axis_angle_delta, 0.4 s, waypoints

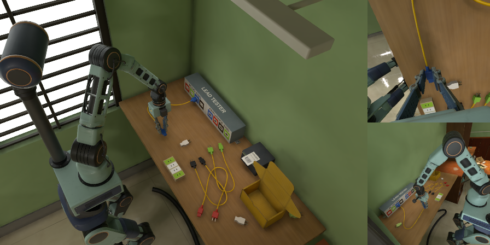R 427 145 62, -1 -11 -99, 100 -3 -1, 21. Base. Camera -63 -806 1378, 35 54 -76, 85 -53 1

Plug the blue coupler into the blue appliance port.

position: 7.6 -1.8 3.1; rotation: -0.01 -0.01 1.00 32.6; gripper: 0.0
base: 0.0 0.0 0.0
